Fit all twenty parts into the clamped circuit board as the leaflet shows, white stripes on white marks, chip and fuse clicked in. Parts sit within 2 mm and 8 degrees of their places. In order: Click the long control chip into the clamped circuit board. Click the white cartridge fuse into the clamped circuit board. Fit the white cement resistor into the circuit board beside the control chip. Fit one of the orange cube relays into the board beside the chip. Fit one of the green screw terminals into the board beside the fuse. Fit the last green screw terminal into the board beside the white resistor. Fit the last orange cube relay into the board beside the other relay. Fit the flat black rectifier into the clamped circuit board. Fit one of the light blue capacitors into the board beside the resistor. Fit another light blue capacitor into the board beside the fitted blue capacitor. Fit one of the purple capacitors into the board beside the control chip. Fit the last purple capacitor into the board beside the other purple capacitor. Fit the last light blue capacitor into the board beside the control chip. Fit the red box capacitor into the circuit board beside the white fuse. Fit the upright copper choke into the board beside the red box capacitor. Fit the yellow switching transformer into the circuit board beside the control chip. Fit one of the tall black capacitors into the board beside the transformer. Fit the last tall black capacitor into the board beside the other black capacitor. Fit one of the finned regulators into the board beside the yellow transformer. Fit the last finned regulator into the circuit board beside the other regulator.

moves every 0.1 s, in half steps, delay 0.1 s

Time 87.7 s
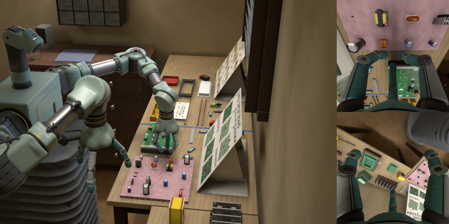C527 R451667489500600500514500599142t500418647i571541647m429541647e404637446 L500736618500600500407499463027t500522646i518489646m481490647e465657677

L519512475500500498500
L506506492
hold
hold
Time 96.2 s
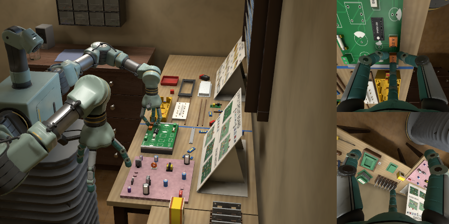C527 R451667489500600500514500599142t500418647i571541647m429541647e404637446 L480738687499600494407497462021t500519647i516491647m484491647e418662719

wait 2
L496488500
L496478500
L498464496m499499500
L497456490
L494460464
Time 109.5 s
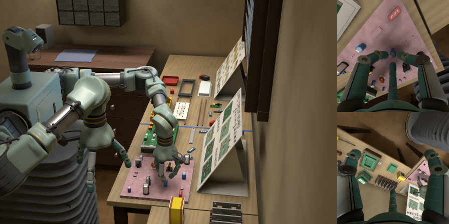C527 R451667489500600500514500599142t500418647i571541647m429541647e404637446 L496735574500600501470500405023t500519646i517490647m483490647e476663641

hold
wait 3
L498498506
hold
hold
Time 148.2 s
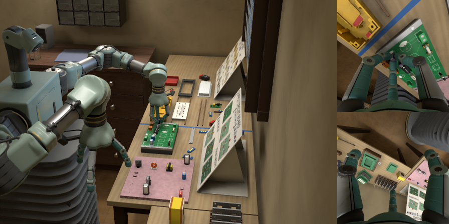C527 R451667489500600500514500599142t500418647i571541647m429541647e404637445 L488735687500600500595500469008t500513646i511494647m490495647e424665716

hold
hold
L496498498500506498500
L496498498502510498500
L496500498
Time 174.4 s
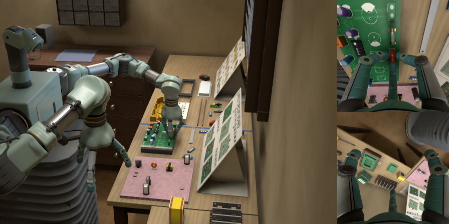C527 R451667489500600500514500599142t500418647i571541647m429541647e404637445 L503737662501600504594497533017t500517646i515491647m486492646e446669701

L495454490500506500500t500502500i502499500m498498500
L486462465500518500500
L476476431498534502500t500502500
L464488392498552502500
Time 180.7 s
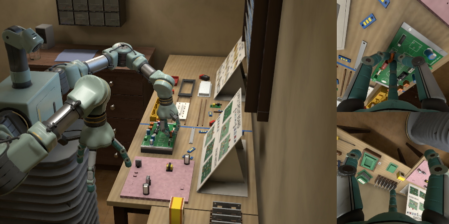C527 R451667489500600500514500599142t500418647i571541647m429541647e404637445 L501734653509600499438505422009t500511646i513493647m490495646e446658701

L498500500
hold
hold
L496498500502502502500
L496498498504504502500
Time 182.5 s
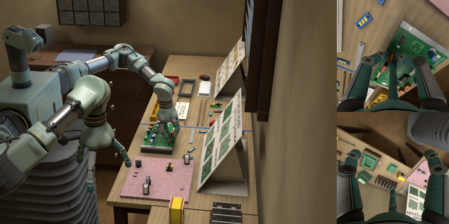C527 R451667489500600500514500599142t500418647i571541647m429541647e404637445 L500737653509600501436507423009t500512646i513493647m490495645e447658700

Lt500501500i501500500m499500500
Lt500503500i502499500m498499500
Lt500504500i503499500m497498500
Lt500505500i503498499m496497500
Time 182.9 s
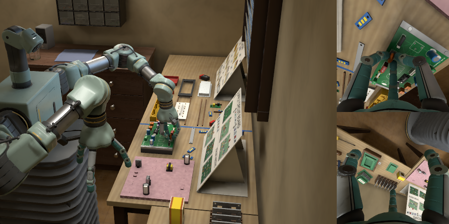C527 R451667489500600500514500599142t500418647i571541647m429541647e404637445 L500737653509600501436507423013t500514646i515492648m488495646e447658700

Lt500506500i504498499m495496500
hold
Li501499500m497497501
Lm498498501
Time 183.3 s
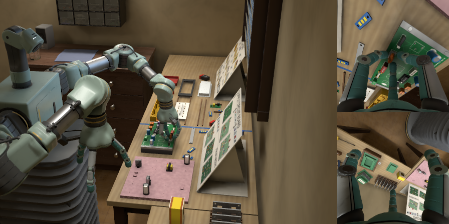C527 R451667489500600500514500599142t500418647i571541647m429541647e404637445 L500737653509600501436507423024t500520646i519490647m483490646e447658700

Lt500501501
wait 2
L498486500
L498474500
L498456498
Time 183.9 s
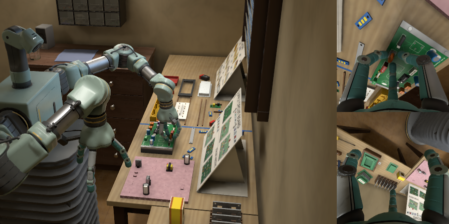C527 R451667489500600500514500599142t500418647i571541647m429541647e404637445 L500736653509600502436507423026t500521647i518490647m482490646e447658701

L498446492500502500500t500504500i503498500m496498500
L498454468500510502500t500505500i504497500m495497500
L499470436500518504500i504498500
L500486392500530506500
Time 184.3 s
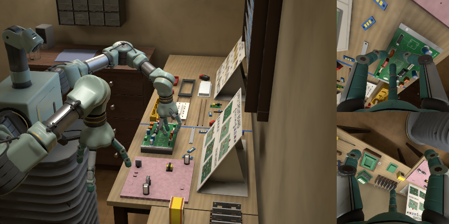C527 R451667489500600500514500599142t500418647i571541647m429541647e404637445 L500729651508600501434506425033t500525647i521488647m479488646e447655700

L500494358500540506500
L501500334500546508500
L498508324500548508500
L499524330500546508500
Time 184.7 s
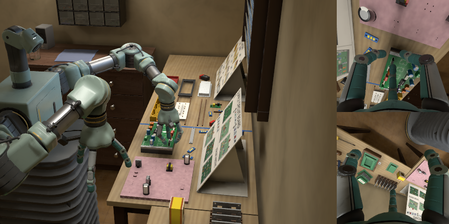C527 R452667489500600500514500599142t500418647i571541647m429541647e404637445 L501729629505600500419504441036t500526647i522487647m477487646e458653688

L498540346500544508500
L498542384500532506500
L498532424498522502500
L498518462
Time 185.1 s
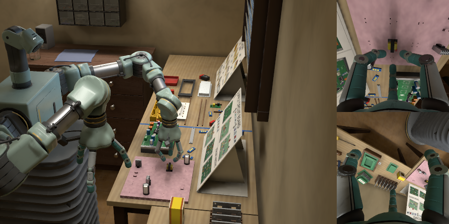C527 R451667488500600500514500599142t500418647i571541647m429541647e404637445 L500735605500600501408500460036t500526647i523487647m477487646e470656667

hold
hold
L498498502500500500500
hold
hold
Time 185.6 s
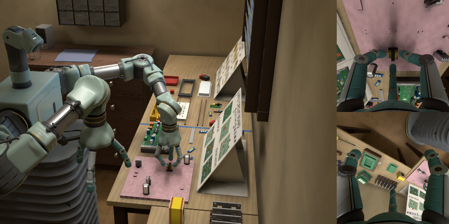C527 R451667489500600500514500599142t500418647i571541647m429541647e404637445 L500736601500600500407500463036t500526647i523487647m477487646e471658663

L498498502
L498502502
L498508502
L498516502
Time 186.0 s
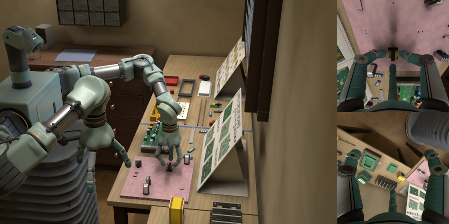C527 R451667489500600500514500599142t500418647i571541647m429541647e404637445 L500737602500600500407500463036t500526647i523487647m477487646e471658663

L498520502
L498522500
L498516500
L498510500
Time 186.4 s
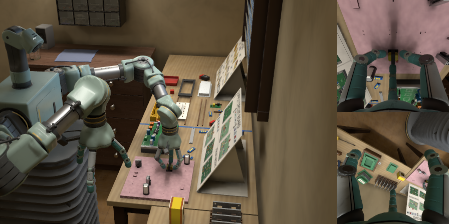C527 R451667489500600500514500599142t500418647i571541647m429541647e404637445 L500740602500600500407500463036t500526647i523487647m477487646e471660663

L498504502
hold
hold
Lt500495500i495502500m503502500
Lt500494499m504502500
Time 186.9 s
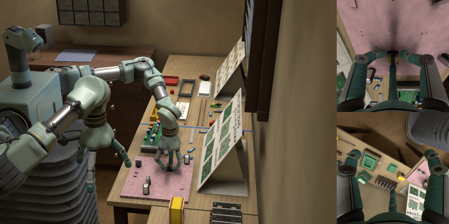C527 R451667489500600500514500599142t500418647i571541647m429541647e404637445 L500741602500600500407500463036t500526647i522487647m477487646e472661662

Lt500494499i495503499m504502500
Lt500495500i495503500m504502500
Lt500501500i499501499m504502500
Lt500498499i497502498m502502499
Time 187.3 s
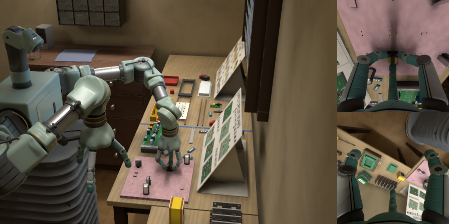C527 R451667489500600500514500599142t500418647i571541647m429541647e404637445 L500741602500600500407500463027t500521647i518489647m481489647e472661662

Lt500495497i493505496m506504497
Lt500491496i490506495m508505495
Lt500493498i492505497m506503497
Lt500494498
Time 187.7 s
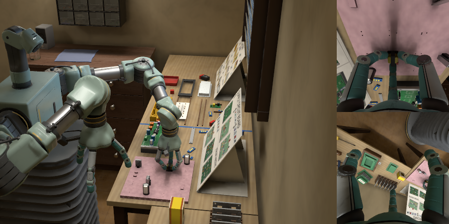C527 R451667489500600500514500599142t500418647i571541647m429541647e404637445 L500741602500600500407500463024t500520646i517489646m483490646e472661662

hold
hold
L498488502
L498474504
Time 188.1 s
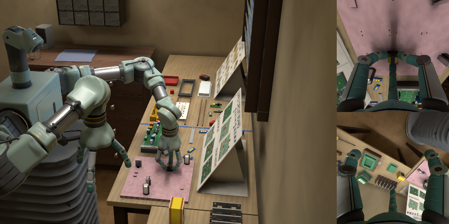C527 R451667489500600500514500599142t500418647i571541647m429541647e404637445 L500741602500600500407500463025t500520646i517489647m482490646e472661662

L497444518
L494420538
L488414579498500500500
L482426617i493506496
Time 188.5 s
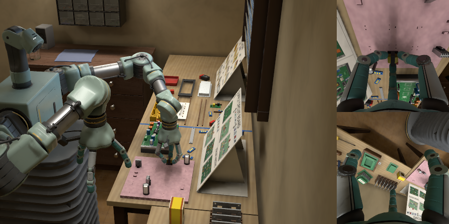C527 R451667488500600500514500599142t500418647i571541647m429541647e404637445 L500733605500600500407500463025t500520646i517489647m482490646e470656665

L478452649496500502500
L477474665
L475490672
L475498674498500500500
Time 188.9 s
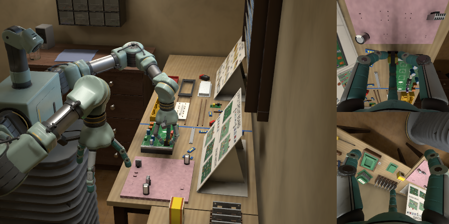C527 R451667489500600500514500599142t500418647i571541647m429541647e404637445 L497725631500600498407499463025t500521646i517490646m483490646e457651689

L477506667498500500500
L479516657
L481534625
L485548589500500502500
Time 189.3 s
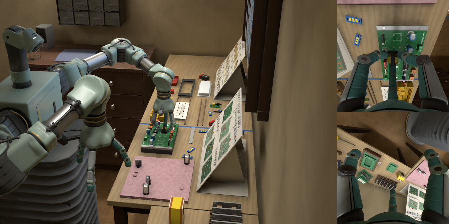C527 R451667489500600500514500599142t500418647i571541647m429541647e404637445 L494728657500600496407499463025t500521646i517490646m483490646e442653704

L491546549
L495534522
L498516506t500493497i494506497m505504498
hold
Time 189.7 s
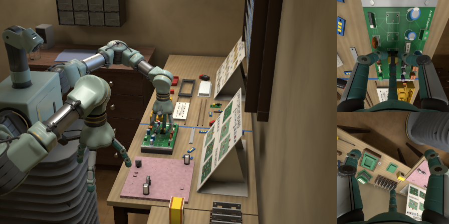C527 R452667489500600500514500599142t500418647i571541647m429541647e404637445 L493734663499600497407497464025t500520646i518490646m482490646e439657707

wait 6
L498496498
hold
hold
L500498498500500498500
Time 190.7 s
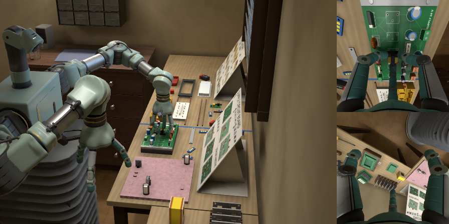C527 R451667489500600500514500599142t500418647i571541647m429541647e404637445 L493735663499600497407498463025t500520646i518490646m482490646e439657707

L500500498502500496500
hold
L498502500
L496504500
L496504500
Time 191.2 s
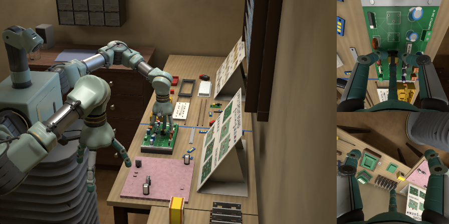C527 R451667489500600500514500599142t500418647i571541647m429541647e404637445 L493735663501600497407500464025t500520646i518490646m482490646e439657707

L496506500
L498506500i494507497m504503498
hold
Lt500492497i493508496m505504498
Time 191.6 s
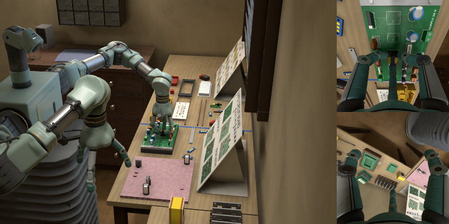C527 R451667489500600500514500599142t500418647i571541647m429541647e404637445 L493736663501600497407500463024t500520646i518490646m482490646e439657707

Lt500491496i492508495m506504497
Li491509495m508505497
hold
Lm507505497
L498500500
L498496500
L498494500
L498490500
Lt500493497i494507497m503502499
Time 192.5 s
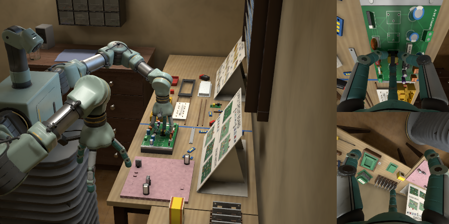C527 R452667489500600500514500599142t500418647i571541647m429541647e404637445 L493736663500600497407500463024t500520646i518490646m483490646e439657707

L496490500
hold
hold
hold
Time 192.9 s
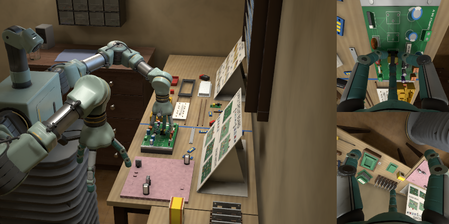C527 R451667489500600500514500599142t500418647i571541647m429541647e404637445 L493735663501600497407500463025t500520646i518490647m483490646e439657707

hold
L498498502494496498500
L498498504490496499500
L498500504
L498502502496498498500
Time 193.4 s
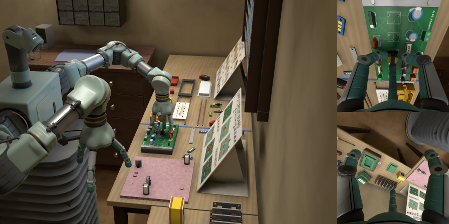C527 R451667489500600500514500599142t500418647i571541647m429541647e404637445 L493735664501600494408499462025t500520646i518490647m483490646e438658708

L498504500
L498504498
L498504500
L498506500
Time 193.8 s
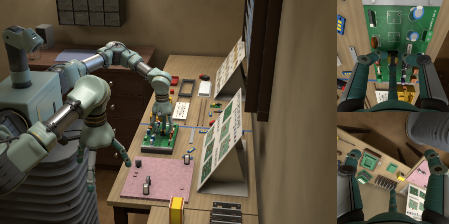C527 R451667489500600500514500599142t500418647i571541647m429541647e404637445 L493736663502600493408499461025t500520646i518490647m483490646e437658708

hold
hold
hold
hold
L498500498
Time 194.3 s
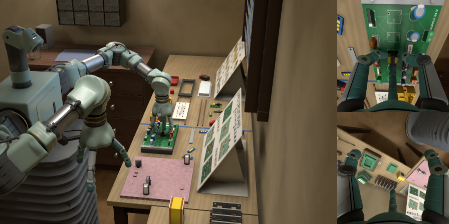C527 R451667489500600500514500599142t500418647i571541647m429541647e404637445 L493737664502600493408499461025t500520646i518490647m483490646e438658708

Lt500494498i495505498m502503499
L498502498t500498499i498502499m501501499
L498500500t500501500i501500500m499500500
Lt500502500i502499500m498499500
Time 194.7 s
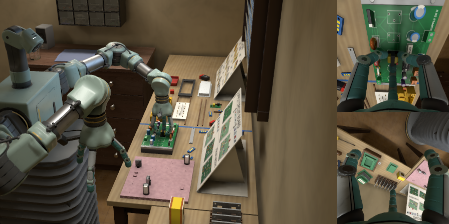C527 R451667489500600500514500599142t500418647i571541647m429541647e404637445 L493737663502600493408499461026t500521646i519490647m482490646e438659708

Lt500502500i502499500m498498500
hold
Lm499499500
Li501499500m499500500
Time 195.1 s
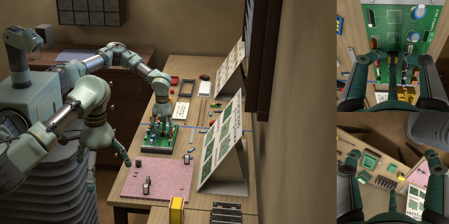C527 R451667489500600500514500599142t500418647i571541647m429541647e404637445 L493737664502600493408499461032t500524646i521488647m480488646e438659708

Lt500501500
hold
Lm499499501
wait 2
L498488500
L498478500
L498458498
L500446496e500474498
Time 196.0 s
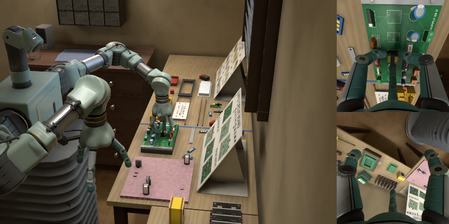C527 R451667489500600500514500599142t500418647i571541647m429541647e404637445 L493736664502600493408499461033t500524646i521488647m479487647e437658708

L507448482
L518462461i498501499m502501499
L536480426502500502500i499500500m501501500
L552490395504500502500
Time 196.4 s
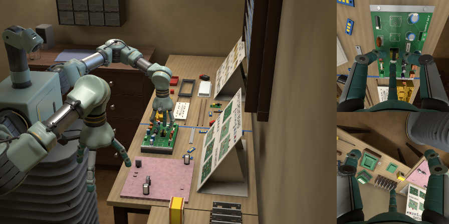C527 R451667489500600500514500599142t500418647i571541647m429541647e404637445 L495729660502600493408499461032t500524646i521488647m479488647e441654705

L563496368506502502500
L570496356
L570498352506502500500
L570500354506502500500
